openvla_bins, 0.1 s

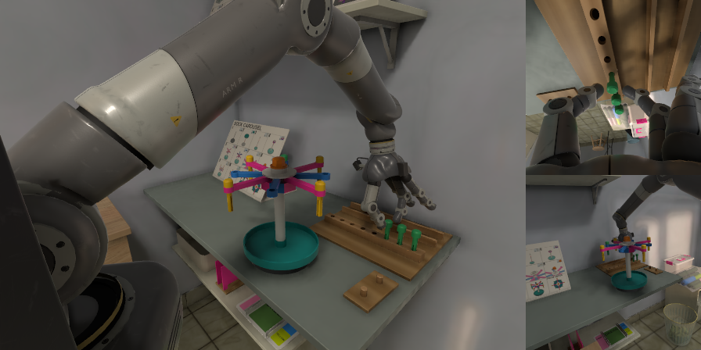R 331 113 711, 17 97 17, 91 -22 35, 32, tips 0 -29 175, 30 116 165, 0 26 178, -30 119 162. Base. Camera 444, -4 -94 -33

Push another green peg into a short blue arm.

128 129 128 128 128 128 53 128 128 128 128 128 128 128 128 128 128 128 128 128 128 128
